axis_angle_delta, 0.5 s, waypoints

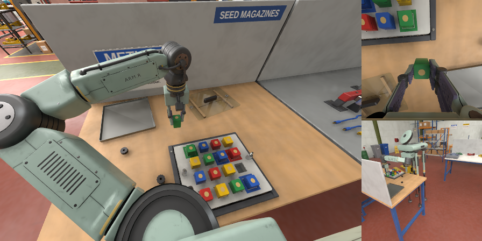R 587 -74 122, 0 1 -100, 5 100 1, 33. Base. Camera 234 -17 497, 66 -14 -74, -21 -98 0

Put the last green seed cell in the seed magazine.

position: -15.0 -13.8 -0.3; rotation: -0.22 0.03 0.98 2.8; gripper: 2.7
base: 0.0 0.0 0.0
